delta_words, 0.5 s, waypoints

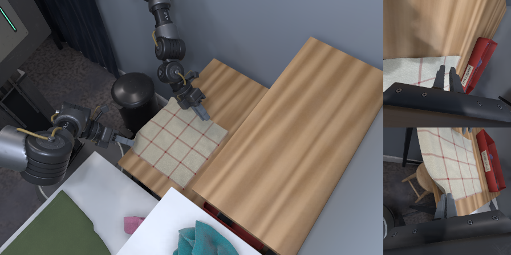R -248 1009 475, 76 65 -3, 57 -69 -44, 2. L 20 999 572, 55 72 -42, 57 -70 -44, 12. Base. Camera 1842, -2 88 47, 100 3 0

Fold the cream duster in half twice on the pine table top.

R right 0 open 1 L left 81 up 12 away 57 tipaway 0 open 10 B500500500
